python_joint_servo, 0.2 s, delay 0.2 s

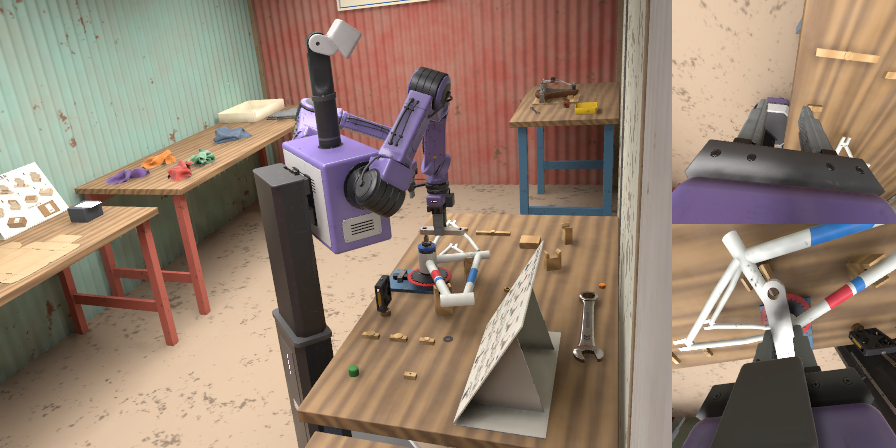R joints 143 -8 40 114 -21 -41 119, 369 2 190, 0 0 -100, -70 -71 0, 27. L joints 136 66 23 102 -55 -77 -96, 470 420 171, 0 0 -100, 65 -76 0, 44. Torso joints 828. Base. Camera -534 -1578 933, 32 88 -35, 92 -38 -13
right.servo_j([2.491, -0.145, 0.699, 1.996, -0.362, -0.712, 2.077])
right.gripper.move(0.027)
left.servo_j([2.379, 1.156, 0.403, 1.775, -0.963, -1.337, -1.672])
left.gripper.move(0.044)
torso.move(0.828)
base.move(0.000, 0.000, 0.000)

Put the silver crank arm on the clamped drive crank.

right.servo_j([2.463, -0.174, 0.678, 1.989, -0.380, -0.667, 2.069])
right.gripper.move(0.000)
left.servo_j([2.380, 1.158, 0.402, 1.776, -0.964, -1.337, -1.673])
